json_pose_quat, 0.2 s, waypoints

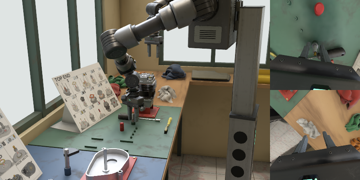R 489 -311 1083, 0 0 -100, 98 -20 0, 52. L 406 177 839, 0 0 -100, 95 -32 0, 33. Base. Camera -250 1547 1435, 41 -87 -28, -91 -42 -1
{"right": {"position": [0.489, -0.311, 1.083], "rotation": [0.001, 0.774, 0.633, 0.000], "gripper": 0.052}, "left": {"position": [0.406, 0.177, 0.839], "rotation": [0.000, -0.811, -0.585, 0.000], "gripper": 0.033}, "base": [0.000, 0.000, 0.000]}

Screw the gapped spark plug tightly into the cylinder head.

{"left": {"position": [0.407, 0.177, 0.839], "gripper": 0.016}}
